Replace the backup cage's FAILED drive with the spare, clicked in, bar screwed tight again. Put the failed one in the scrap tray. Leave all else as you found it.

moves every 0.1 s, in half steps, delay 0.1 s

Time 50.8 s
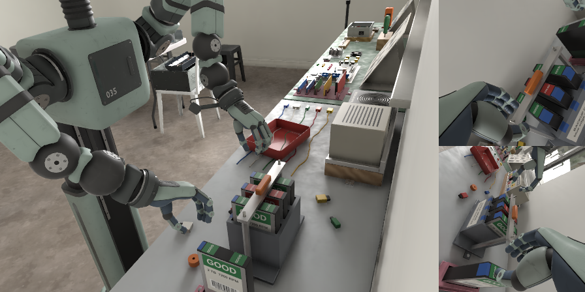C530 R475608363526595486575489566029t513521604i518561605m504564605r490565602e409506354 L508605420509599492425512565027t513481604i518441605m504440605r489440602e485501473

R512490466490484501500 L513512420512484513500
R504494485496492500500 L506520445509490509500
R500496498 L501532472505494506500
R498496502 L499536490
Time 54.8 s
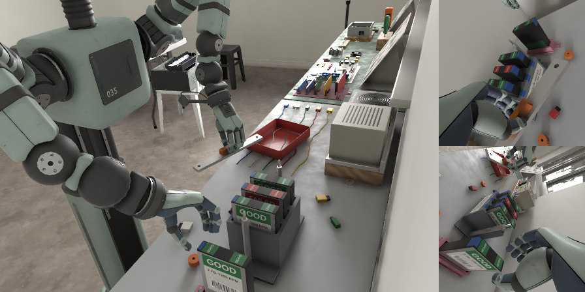C530 R478605356528595483567494574037t512514604i518564605m503564605r490565602e410506354 L491616443497600503447496584009t513471604i518449605m504450605r489452602e495503493

L486600522489502493500t500484494i500510496
L488600519489500493500
L494600517495498494500i500511496
L497594512
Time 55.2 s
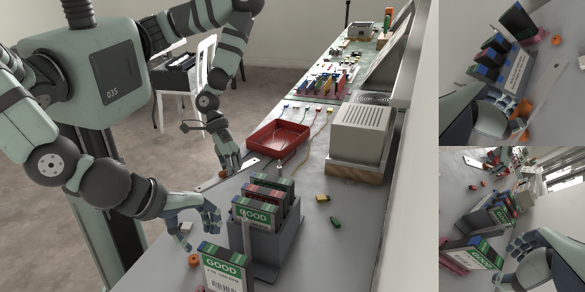C530 R478606356527595483567494574037t512514604i518564605m503564605r490565602e410506354 L489641448501600498447502585009t513471604i518449605m504450605r489452602e512539499

L498576504t500482493
L496556500
L496536498
L498522500
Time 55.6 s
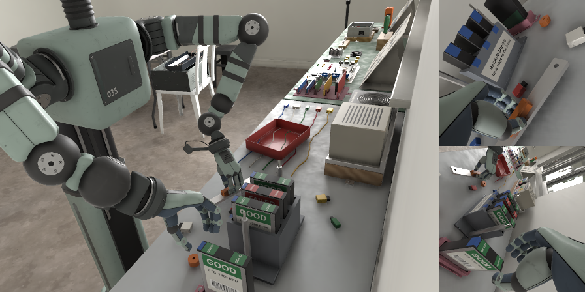C530 R478606356528595483567494574037t512514604i518564605m503564605r490565602e410506354 L489655448502600498447503585009t513471604i518449605m504450605r489452602e513554498

L498516500
L498512502e499518506
L498504502498500498500e500512504
Le500504498
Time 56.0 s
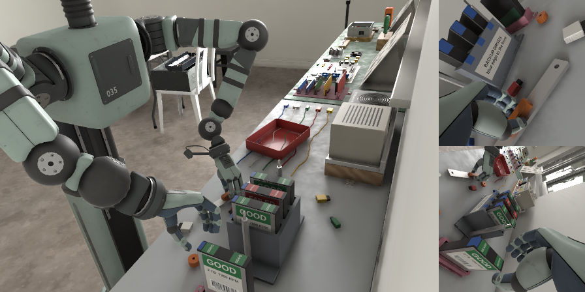C530 R478605356528595483567494574037t512514604i518564605m503564605r490565602e410506354 L489657448503600497447504585009t513471604i518449605m504450605r489452602e513556498

hold
hold
Lt500491497i500506498m500502499r500502499
L500504502500498500500t501500500i500500501m500501500r500500501
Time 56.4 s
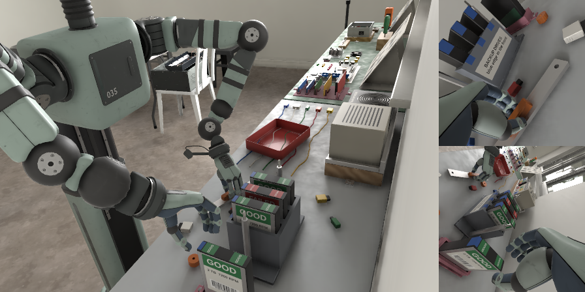C530 R478606356528595483567494574037t512514604i518564605m503564605r490565602e410506354 L489657448503600497447504585009t513471604i518449605m504450605r489452602e513556498

Lt500501500i500499500m500499500r500499500
L498502502500502500500i500499500r500499500
L498490504t499500500i500498500m500498500r500499499
L498474502t500501500i500498500m500498500r500498500
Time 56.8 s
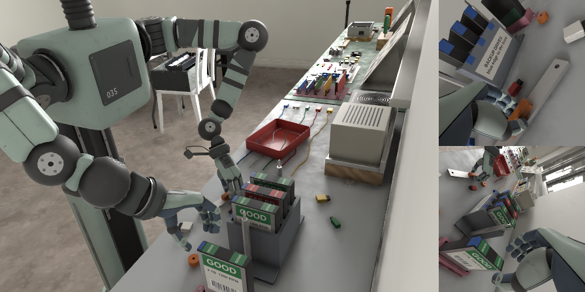C530 R478606356528595483567494574037t512514604i518564605m503564605r490565602e410506354 L489657448503600497447504585012t514473604i518447605m504449605r489451602e513556498

L500444500500504500500t500505500i500495500m500495500r500495500
R496498502 L502418496498510498500t500502500i500498500m500498500r500496500e500420520
L505406489495522493500t500505500i500495500m500495500r500492500e495412531
L508400481493532491500t499505500i500496500m500495500r500492500
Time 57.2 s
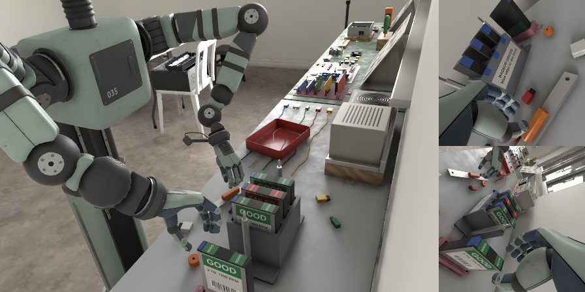C530 R478606356528595483567494574037t512514604i518564605m503564605r490565602e409506354 L490640446505600495455507589019t513476604i518443605m504445605r489446602e513540502

L510400479491538489500
L511400477491538489500
L513402472495540489500
L516406466497542488500
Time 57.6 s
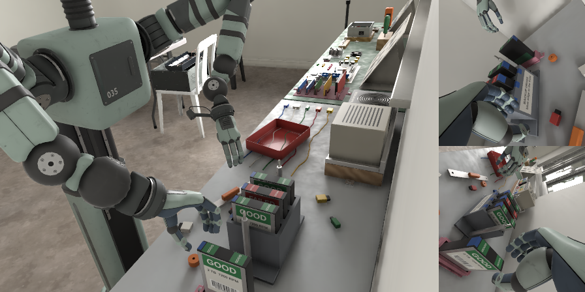C530 R478606356527595483567494574037t512514604i518564605m503564605r490565602e409506354 L492621441510599488480514597028t512481604i518440605m504440605r489439602e508524508

R502500502502496502500 L526422447501544492500
R506504503505494506500 L536444427508544497500m499500500
R515508506508488513500 L542470413512542503500
R525512509512482519500 L546492408515540506500
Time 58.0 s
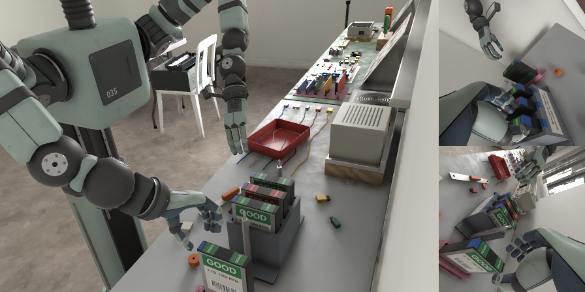C530 R480606357523596487563495577037t512514604i518564605m503564605r490565602e413508354 L500605425509599489517510598028t512481604i518440605m503440605r489439602e500507501

R532514513517478522500 L548502406515540508500
R534516514519476524500 L544506410513538509500
R528524513518478520500 L533522432507528509500
R519532512514482515500 L519540458499518510500
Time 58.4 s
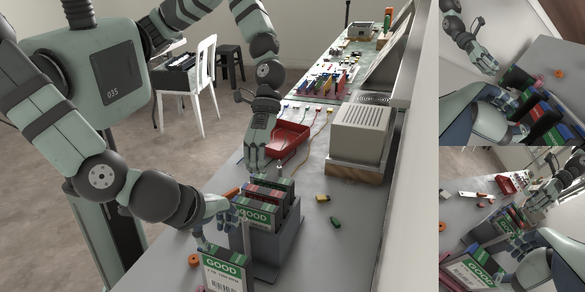C530 R487611360507600503550493586037t512514605i518564605m503564605r490565602e424518353 L510608406500600497542502591028t512481604i518440605m503440605r489439602e502517482

R509528511507490507500 L510540483493510507500
R501520508 L502530500492502503500
R497508506500500500500 L499514506494498501500
hold
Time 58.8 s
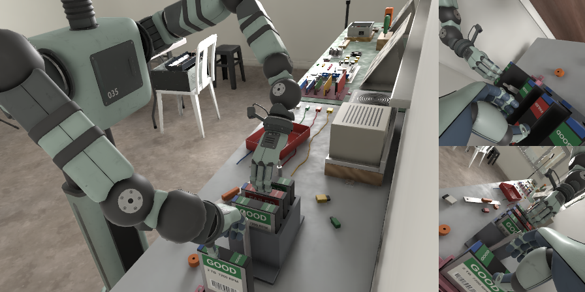C530 R488616361503600507546492588037t512514604i518564605m503564605r490565602e428523352 L511615404496600494546507589028t512481604i518440605m503440605r489439602e504525480

hold
R500500500 L500500502
hold
hold
